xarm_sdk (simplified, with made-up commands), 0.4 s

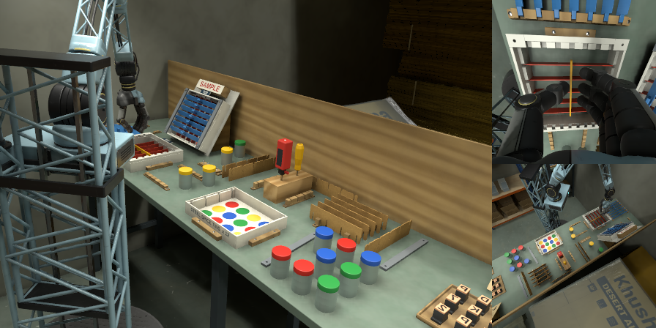R 639 58 117, 6 -6 -100, 71 -69 9, 15, tips 0 -20 176, 30 18 178, 0 18 178, -30 18 179. Base. Camera -1079 -597 672, 93 7 -37, 10 -99 6
arm.set_servo_cartesian([639.5, 57.6, 117.0, 174.8, 0.1, 45.8])
arm.set_gripper_position(82)
arm.move_thumb(0.0, -20.1, 176.0)
arm.move_index(30.3, 18.0, 178.4)
arm.move_middle(0.0, 17.8, 177.8)
arm.move_ring(-30.3, 17.6, 178.6)
base.move(0.0, 0.0, 0.0)

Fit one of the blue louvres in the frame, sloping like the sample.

arm.set_servo_cartesian([639.7, 58.0, 121.2, 174.9, 0.2, 45.8])
arm.move_thumb(0.0, -20.6, 175.6)
arm.move_index(30.3, 18.6, 178.5)
arm.move_middle(0.0, 17.9, 177.8)
arm.move_ring(-30.3, 17.7, 178.6)
base.move(0.1, 0.0, 0.0)
